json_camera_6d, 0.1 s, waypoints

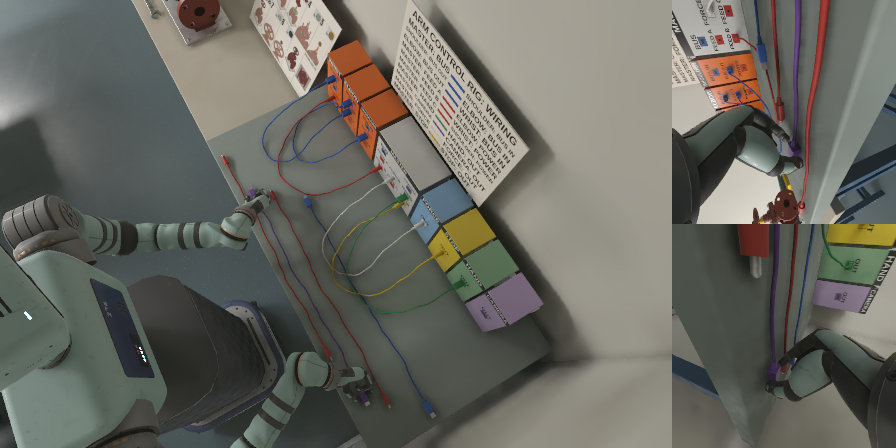R 70 440 1143, 38 84 40, 87 -47 17, 15, tips 13 21 104, 13 59 106, 5 36 62. L -243 -86 1319, -38 -43 82, -87 46 -16, 15, tips 13 -20 105, 13 -59 105, 5 -36 62. Base. Camera 2058, 1 -32 -95
{"right": {"position": [0.070, 0.440, 1.143], "rotation": [-0.328, -0.280, 0.902, 0.866, -0.470, 0.169], "gripper": 0.015, "thumb": [0.013, 0.021, 0.104], "index": [0.013, 0.059, 0.106], "middle": [0.005, 0.036, 0.062]}, "left": {"position": [-0.243, -0.086, 1.319], "rotation": [0.314, 0.776, 0.547, -0.872, 0.464, -0.158], "gripper": 0.015, "thumb": [0.013, -0.020, 0.105], "index": [0.013, -0.059, 0.105], "middle": [0.005, -0.036, 0.062]}, "base": [0.000, 0.000, 0.000]}

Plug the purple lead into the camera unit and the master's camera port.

{"right": {"position": [0.070, 0.441, 1.146], "rotation": [-0.331, -0.282, 0.901, 0.864, -0.474, 0.169], "gripper": 0.015, "thumb": [0.012, 0.020, 0.104], "index": [0.013, 0.058, 0.105], "middle": [0.005, 0.037, 0.062]}, "left": {"position": [-0.243, -0.085, 1.322], "rotation": [0.310, 0.780, 0.544, -0.876, 0.457, -0.156], "gripper": 0.015, "thumb": [0.013, -0.020, 0.105], "index": [0.013, -0.059, 0.105], "middle": [0.006, -0.036, 0.060]}, "base": [0.000, 0.000, 0.000]}
